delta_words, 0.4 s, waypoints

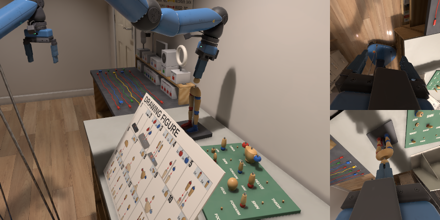R 140 286 989, -25 97 -5, 18 -1 -98, 5. L -505 264 1070, 0 100 0, 100 0 -1, 94. Base. Camera 1325, 1 41 91, 100 -3 0

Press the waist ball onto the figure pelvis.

R left 1 down 4 near 1 close 5 L right 0 B500500500
